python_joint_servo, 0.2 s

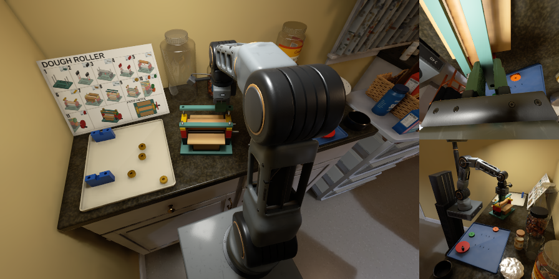R joints 8 11 100 0 69 -79, 479 -56 168, 0 0 -100, 95 -32 0, 17. Torso joints 520. Base. Camera 12 142 602, 59 -20 -78, -32 -95 0
arm.servo_j([0.132, 0.192, 1.751, -0.001, 1.197, -1.377])
arm.gripper.move(0.017)
torso.move(0.520)
base.move(0.000, 0.000, 0.000)

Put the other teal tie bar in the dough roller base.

arm.servo_j([0.131, 0.192, 1.753, 0.001, 1.194, -1.376])
arm.gripper.move(0.000)
